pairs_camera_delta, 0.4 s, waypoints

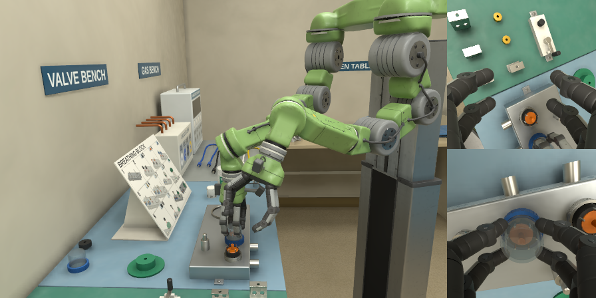R 31 232 1002, 4 97 25, -26 25 -93, 28, tips 19 -21 146, 18 22 146, -18 24 146, -18 -22 146. L 46 157 783, -40 92 0, -85 -37 36, 61, tips 18 39 147, 18 -38 147, -18 -38 147, -18 38 147. Base. Camera 1407, -3 -97 -25

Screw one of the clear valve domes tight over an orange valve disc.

R: position x=-1 y=-1 z=+1 rotation rx=+1.7 ry=+45.2 rz=+11.8 grip=-15 thumb thumb_x=+0 thumb_y=+13 thumb_z=-5 index index_x=+0 index_y=-20 index_z=-7 middle middle_x=+0 middle_y=-21 middle_z=-7 ring ring_x=+0 ring_y=+20 ring_z=-7 | L: position x=+0 y=+0 z=+0 rotation rx=-0.1 ry=+0.0 rz=+0.0 grip=+1 thumb thumb_x=+0 thumb_y=+0 thumb_z=+0 index index_x=+0 index_y=-1 index_z=+0 middle middle_x=+0 middle_y=+0 middle_z=+0 ring ring_x=+0 ring_y=+0 ring_z=+0 | base forward=+0 left=+0 turn_left=+0.0
